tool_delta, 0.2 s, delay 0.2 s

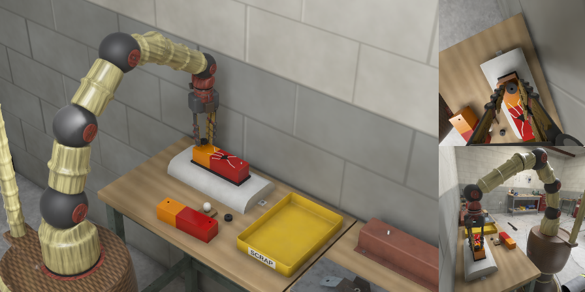R -54 1322 1930, -1 100 0, 87 1 48, 34. Camera 1460, 0 57 82, 100 0 0

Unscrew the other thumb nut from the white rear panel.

R500499500500500578466
